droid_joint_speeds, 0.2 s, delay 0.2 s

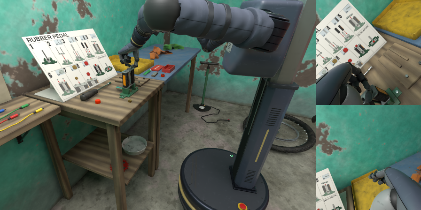R joints 27 53 0 139 36 -90 103, 511 -286 1089, 65 50 -57, 64 -76 7, 96, tips 15 -12 123, 21 106 124, 4 106 125, -13 107 122, -28 104 102. L joints 100 31 -106 104 64 -57 62, 566 46 920, 0 1 -100, -93 38 1, 0, tips 17 -35 106, 19 -56 107, 7 -44 66, -10 -41 58, -21 -40 53. Torso joints 631. Base. Camera 271 870 1190, 16 -86 -48, -98 -20 3

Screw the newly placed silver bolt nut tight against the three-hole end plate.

[0.00, 0.00, 0.00, 0.00, 0.00, 0.00, 0.00, 0.00, 0.000, 0.000, 0.000, 0.000, 0.000, 0.000, 0.000, 0.000, 0.000, 0.000, 0.000, 0.000, 0.000, 0.000, 0.000, -0.26, 0.06, 0.29, -0.43, 1.34, 0.15, -2.49, 1.00, 0.000, 0.000, 0.000, 0.000, 0.000, 0.000, 0.000, -0.005, -0.004, 0.000, -0.005, -0.004, -0.001, -0.005, -0.004, 0.000, 0.000, 0.000, 0.00]
